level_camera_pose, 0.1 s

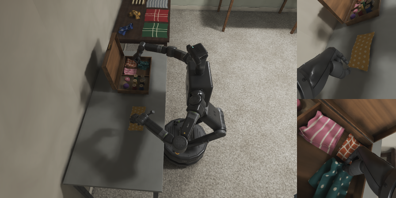R -134 1503 1686, 26 96 -4, -95 27 14, 0, tips 16 37 125, 17 50 125, 6 45 63, -10 43 56, -22 42 51. L -111 1405 873, 0 100 0, 61 0 -79, 5, tips 15 -32 124, 16 -61 125, 7 -44 74, -9 -41 66, -21 -39 60. Base. Camera 2336, -1 78 62, 100 2 0
R466876672526596496405527514000t500500500i500500500m500500500r500500500l500500500 L472851468500600500561500421005t500500500i500500500m500500500r500500500l500500500 B500500500

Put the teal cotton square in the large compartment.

R467876672526597496404526512000t503529487i506470483m500499501 L472851468500600500561500421006
